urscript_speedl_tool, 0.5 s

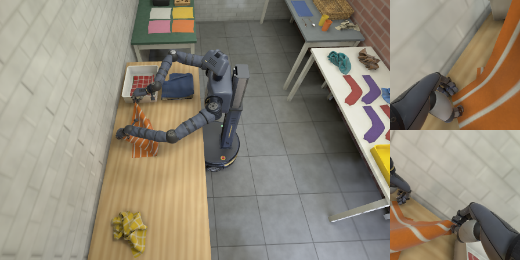R -463 1256 1047, -42 91 -4, -90 -42 -8, 0, tips 16 49 121, 22 57 125, 4 53 124, -13 51 122, -28 53 109. L -551 1404 819, -3 100 1, 90 3 -43, 34, tips 15 -23 124, 21 -72 125, 4 -72 125, -13 -72 122, -28 -74 110. Base. Camera 1423, -1 85 53, 100 1 0

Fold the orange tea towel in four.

speedl(in_tool([0.000, 0.000, 0.000, 0.00, 0.00, 0.00]), a=5) # right
rq_move(255) # right
set_thumb([0.000, 0.000, 0.000]) # right
set_index([0.000, 0.000, 0.000]) # right
set_middle([0.000, 0.000, 0.000]) # right
set_ring([0.000, 0.000, 0.000]) # right
set_little([0.000, 0.000, 0.000]) # right
speedl(in_tool([-0.001, -0.016, 0.004, 0.02, 0.00, 0.00]), a=5) # left
rq_move(164) # left
set_thumb([0.000, 0.000, 0.000]) # left
set_index([0.000, 0.000, 0.000]) # left
set_middle([0.000, 0.000, 0.000]) # left
set_ring([0.000, 0.000, 0.000]) # left
set_little([0.000, 0.000, 0.000]) # left
set_base([0.000, 0.000, 0.000])
